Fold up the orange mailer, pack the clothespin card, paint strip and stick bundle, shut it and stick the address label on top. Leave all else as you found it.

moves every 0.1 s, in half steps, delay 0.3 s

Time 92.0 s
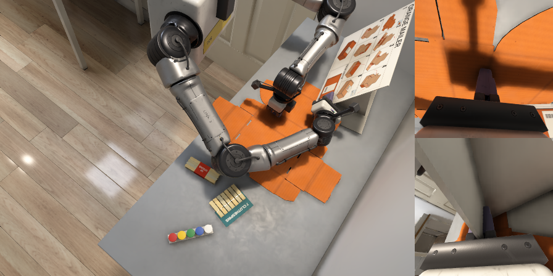C562 R624743427538517591576550459003e531731356 L578757415503600500564498577000e621696482

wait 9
R531502509
hold
hold
hold
hold
hold
hold
hold
hold
R531502509
hold
hold
hold
hold
hold
hold
R531502509
hold
hold
hold
hold
hold
hold
R531502509
hold
hold
hold
hold
hold
hold
hold
hold
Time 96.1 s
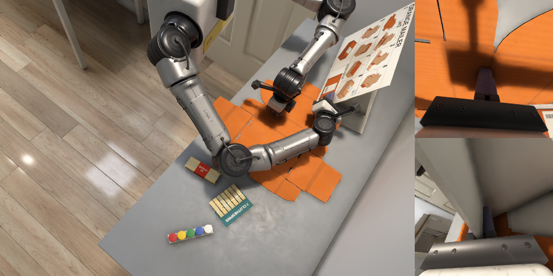C562 R625743427538517591576550459003e532731356 L578757415503600500564498577000e621696482

L477538508
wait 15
R529502509
hold
hold
hold
hold
hold
R529502509
hold
hold
hold
hold
hold
hold
R529502509
hold
hold
hold
hold
hold
R529502511
hold
hold
hold
hold
hold
hold
hold
hold
hold
R529502511
hold
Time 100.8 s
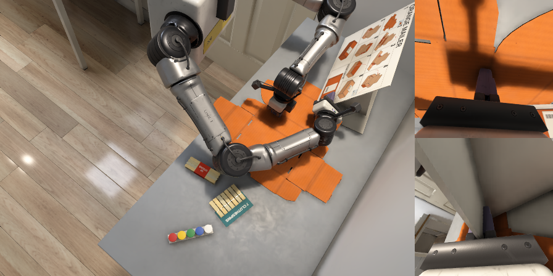C562 R626743427538517591576550459003e532731356 L578757415503600500564498577000e621696482

hold
hold
hold
hold
hold
hold
hold
hold
R529502511
hold
hold
hold
hold
hold
hold
hold
hold
hold
hold
hold
R529502511
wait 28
